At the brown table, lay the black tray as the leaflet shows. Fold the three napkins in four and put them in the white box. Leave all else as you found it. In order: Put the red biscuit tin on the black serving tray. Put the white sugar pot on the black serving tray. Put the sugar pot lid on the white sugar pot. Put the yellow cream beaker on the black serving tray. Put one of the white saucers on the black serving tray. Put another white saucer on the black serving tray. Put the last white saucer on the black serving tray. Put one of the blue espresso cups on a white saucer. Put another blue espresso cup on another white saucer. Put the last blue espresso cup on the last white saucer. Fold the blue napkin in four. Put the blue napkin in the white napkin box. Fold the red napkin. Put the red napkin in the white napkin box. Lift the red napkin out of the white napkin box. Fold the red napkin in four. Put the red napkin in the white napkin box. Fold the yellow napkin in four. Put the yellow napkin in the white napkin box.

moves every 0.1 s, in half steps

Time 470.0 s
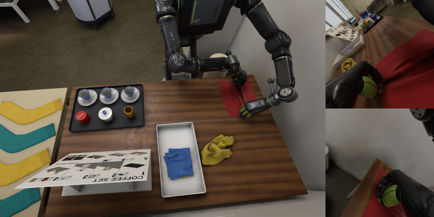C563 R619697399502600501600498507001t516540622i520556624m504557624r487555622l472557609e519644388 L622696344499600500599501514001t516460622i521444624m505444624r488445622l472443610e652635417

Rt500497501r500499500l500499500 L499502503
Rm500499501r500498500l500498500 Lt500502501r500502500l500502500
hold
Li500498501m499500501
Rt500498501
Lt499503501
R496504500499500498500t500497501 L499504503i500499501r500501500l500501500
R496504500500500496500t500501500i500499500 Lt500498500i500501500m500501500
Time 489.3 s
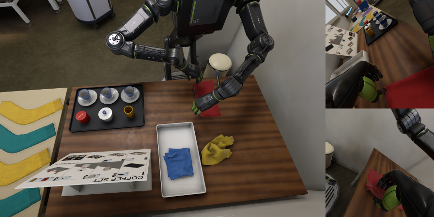C563 R547682393514599499599486493030t514524624i521569625m504569625r487570622l472572609e443630406 L553682342510599502597489520029t514475624i521431625m504431625r487430622l472428610e620627401

hold
R501498502500502500500 L504498505500498500500
R503498501501506502500t501499500i500501500m500501500r500501500 L509498507501494502500t501501500i500499500m500499500r500499500
R504498499499510503500 L518496508499488503500
R503498497499512503500t500498500i500502500m500502500r500502500l500502500 L526496511499484503500t500502500i500498500m500498500r500499500l500499500
R502496495501518502500 L533496517499480503500
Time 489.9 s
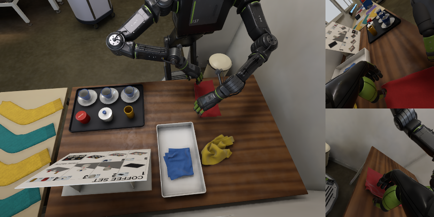C563 R547682392513599498598487486032t515523624i521570625m504571625r487571622l472573609e443631406 L556681344509600503596491528031t515476624i521430625m504430625r487429622l472428610e626627402

R504498494501522504500t500498500i500502500m500502500r500502500l501503500 L538496519498476505500t500502500m500498500r500499500l501498500
R503498492500522504500 L542494518498474505500r500499500
R503498490500524504500t500498500i500502500m500502500r500502500l500502500 L542494520500472504500t500502500i500498500m500498500r500498500l500498500
R503498490501524504500 L540494521497472503500e556488523
R505500490501524504500t500498500i500502500m500502500r500502500l500502500 L540496521497472503500t500502500r500498500l500498500e553490524
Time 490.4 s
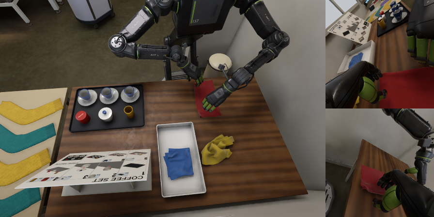C563 R547682389509600497593491465037t515521624i521573625m504573625r487574622l472576609e445634406 L567681349504600502586495551036t515479624i521427625m504427625r487427622l472425610e643627408

R506502489501526504500l500501500 L542494520498472505500
R507502486501528504500t500498500l500501500 L541496522498472505500i500499500m500499500r500499500l500498500
R510504483501528504500i500501500 L539496523499472503500t500501500r500499500
R512506480499528503500m500501500r500501500l500501500 L537498524498472501500t500502500i500498500m500498500r500499500
R511506479499530503500 L538498526498472501500
